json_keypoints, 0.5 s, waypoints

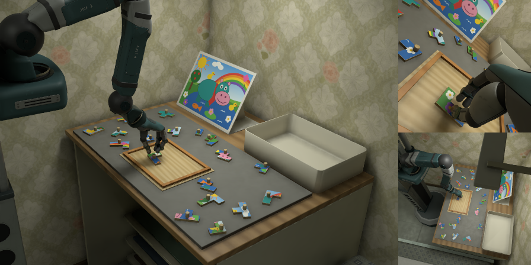R 437 25 61, 0 1 -100, 100 1 0, 12, tips 15 32 124, 21 60 126, 4 59 125. Camera -152 -1271 850, 46 77 -45, 86 -50 2
{"arm": {"points": [436.5, 24.1, 181.5, 420.7, 25.2, 61.4, 452.9, 25.6, 61.5], "thumb": [14.8, 32.3, 124.4], "index": [21.0, 60.0, 126.1], "middle": [4.2, 59.2, 125.0]}}

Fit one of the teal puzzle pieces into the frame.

{"arm": {"points": [440.1, 22.4, 178.3, 419.6, 22.3, 58.3, 459.9, 23.0, 58.2], "thumb": [14.8, 32.6, 124.4], "index": [21.1, 63.7, 125.2], "middle": [4.2, 62.8, 125.4]}}
